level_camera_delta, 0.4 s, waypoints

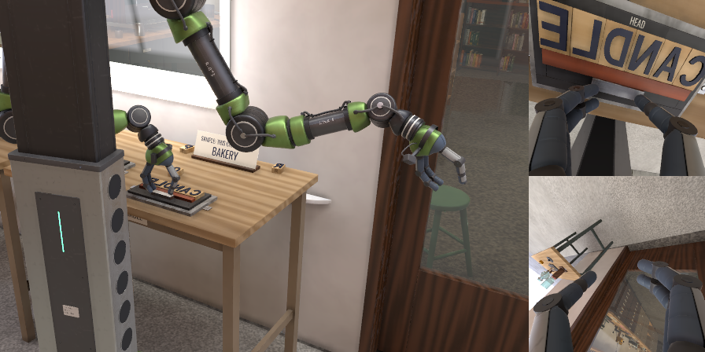R 464 530 1260, 56 82 -10, -54 46 70, 57, tips 0 -38 146, 12 37 146, -12 36 147. L -310 745 1643, 0 100 0, 95 0 -33, 49, tips 0 34 145, 12 -33 146, -12 -32 147. Base. Camera 795, 1 39 92, 100 -3 0

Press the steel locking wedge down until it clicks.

R500500499500500500499t500500500i500500500m500500500 L500517499500500500501t500500500i500499500m500500500 B500500500
